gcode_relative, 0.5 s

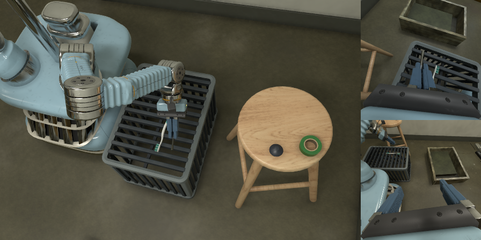R 438 -18 641, 6 76 -65, 98 9 19, 94. L 189 565 388, 66 12 -75, 18 -98 0, 7. Camera 568 849 1441, -37 -23 -90, -28 95 -13

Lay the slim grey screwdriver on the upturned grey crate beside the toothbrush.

T2 G91 G1 X1.2 Y-9.4 Z-57.7 A0.1 B0.1 C-7.9 S0.0
